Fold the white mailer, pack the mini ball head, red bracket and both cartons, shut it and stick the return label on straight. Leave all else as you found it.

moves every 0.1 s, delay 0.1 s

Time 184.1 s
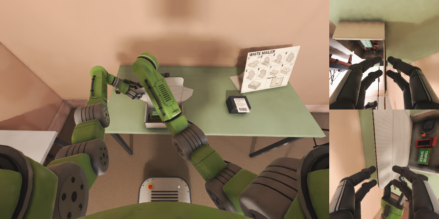C557 R480629382501582557499557418036t518474647i518526647m482526646r482474647e518610287 L460660384579562500501499600007t519512647i518490647m482492647r482511647e430606310 E500557

R502506499 Lt500494500i500506500r500494500
R502506496 L502499498502501500500t500494499m500501499r500499499
R501505483 L502501492508501500500t500493497i500511495m500512495r500488495
R501504468 L502503484516500500500t500481489i500529482m500531481r500470482
R501505459 L501504479520500500500t500470479i500543465m500544465r500457467
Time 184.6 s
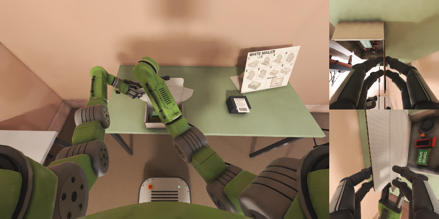C557 R480633375501582557499557418037t518473647i518526647m482526646r482474647e520614281 L460660382579561507501487599000t518507647i518494647m482495647r482508647e431613302 E500557

R502505458 L501505479519500499500t500467476i500545460m500546460r500454461
R501510463504500500500 L501504488512500499500t500468477i500545461
R500516468507500500500 L501502496505500500500r500454462
R500523473509500500500 Lt500469478r500455463
R501529478510500500500t500502499r500502499
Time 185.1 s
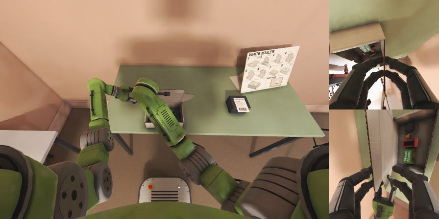C557 R480637360500577564499564423039t518471647i518527647m482526646r482471648e526623266 L460662378579559518501469595000t518506646i518494646m482495647r482506646e433621292 E500557

R502534484510500499500t500503499r500504498 Lr500457465
R502537490510500499500t500505499r500506498
R501539499509500500500t500508498i500492498m500493498r500511497 Lr500460467
R501540507508500500500t500515496i500480494m500481494r500521495
R502535516506500500500t500510497i500486496m500487496r500515497
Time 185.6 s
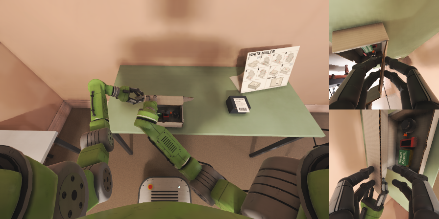C557 R479653355501564577499577436034t518473646i518523646m482524646r482472646e534632256 L460662378579559518502469595000t518506646i518494646m482493647r482505645e433621293 E500557

R502530521503500500500t500507499i500495499m500495499r500511498
R501520525502500500500t500493503i500514504m500513504r500490503 Lm500548458r500458465
R501511522t500490504
R501500505t500489504 Lm500546459r500456464
Rt500491502
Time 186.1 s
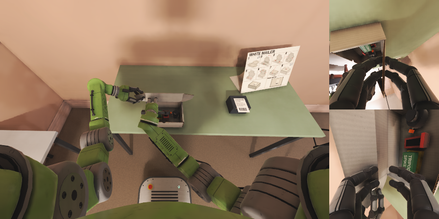C557 R480664365501560580499580440031t519477646i518524646m482524646r482476646e532634259 L460661378579558518501469595000t519506646i518494646m482496646r482507646e433621292 E500557

R501496496t500492501
R501498499499500500500
hold
hold
R501499499 L501499499500500500500
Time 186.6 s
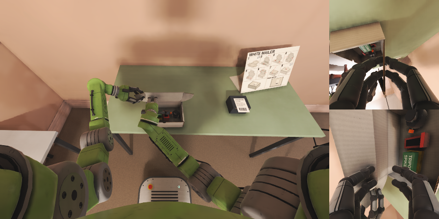C557 R480663364501561579499579439038t518472647i518526647m482526646r482474646e532633259 L460661378579559518501469595000t519506646i518494646m482496646r482507646e433621292 E500557

hold
hold
R501499500t500498500
hold
R501500502t500499500
R500502507t500499501 L501500498
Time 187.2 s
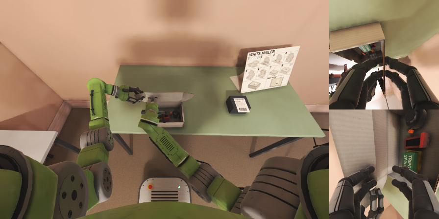C557 R480663364501561579499580439038t518472646i518526647m482526646r482474646e532633258 L460661378579559518501470595000t519506646i518494646m482496646r482507646e433621292 E500557

R500500505t500499501 L500501498502501500500
R500491487t500499501
R502478469498500501500
R505466466495500501500
R513460473493500500500t500499500
